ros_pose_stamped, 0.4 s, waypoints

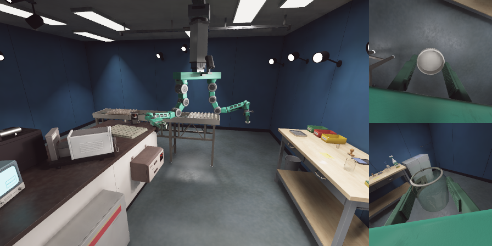R 356 -636 341, 96 21 -17, 21 -98 0, 70. L 318 615 185, 11 13 -98, 77 -64 0, 59. Base. Camera 1750 -1245 836, -82 49 -29, 52 86 0
right_pose: {position: {x: 0.3564, y: -0.6355, z: 0.3412}, orientation: {x: -0.761, y: -0.082, z: -0.640, w: 0.069}}
right_gripper: {position: 0.0702}
left_pose: {position: {x: 0.3177, y: 0.6149, z: 0.1845}, orientation: {x: -0.903, y: -0.421, z: -0.080, w: 0.037}}
left_gripper: {position: 0.0585}
base: {forward: 0.0000, left: 0.0000, turn_left: 0.000}

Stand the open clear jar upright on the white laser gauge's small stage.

right_pose: {position: {x: 0.3561, y: -0.6359, z: 0.3412}, orientation: {x: -0.761, y: -0.082, z: -0.640, w: 0.069}}
right_gripper: {position: 0.0614}
left_pose: {position: {x: 0.3174, y: 0.6145, z: 0.1844}, orientation: {x: -0.903, y: -0.421, z: -0.080, w: 0.036}}
left_gripper: {position: 0.0498}
base: {forward: -0.0294, left: -0.0921, turn_left: -0.044}
